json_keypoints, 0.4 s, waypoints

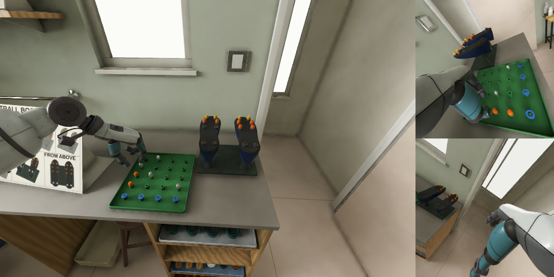R 468 -432 470, 0 0 -100, 100 0 0, 119, tips 21 -14 152, 30 130 154, 6 130 155. L 669 305 91, 1 -2 -100, -48 88 -2, 14, tips 21 -34 154, 23 -82 155, 9 -55 93. Base. Head 3 36. Camera 243 5 514, 81 4 -59, 5 -100 0
{"right": {"points": [468.0, -432.2, 589.8, 398.9, -432.4, 469.5, 537.9, -432.3, 470.0], "thumb": [21.3, -13.6, 151.9], "index": [29.9, 129.6, 153.6], "middle": [5.7, 130.3, 154.5]}, "left": {"points": [667.6, 306.5, 211.1, 660.4, 319.7, 90.8, 676.8, 289.6, 91.4], "thumb": [21.1, -33.8, 153.7], "index": [22.9, -82.4, 154.8], "middle": [8.8, -54.6, 93.2]}, "base": [0.0, 0.0, 0.000], "head": [0.053, 0.628]}

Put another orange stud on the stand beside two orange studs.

{"right": {"points": [468.8, -432.9, 589.3, 399.3, -432.9, 469.3, 538.3, -432.9, 469.3], "thumb": [21.2, -13.5, 151.9], "index": [30.0, 129.5, 153.6]}, "left": {"points": [664.5, 315.7, 182.2, 657.4, 328.9, 61.9, 673.7, 298.8, 62.5], "thumb": [21.3, -34.4, 153.4], "index": [23.1, -81.9, 155.0], "middle": [8.7, -54.6, 93.3]}, "base": [-0.2, 0.7, -0.001], "head": [0.057, 0.628]}
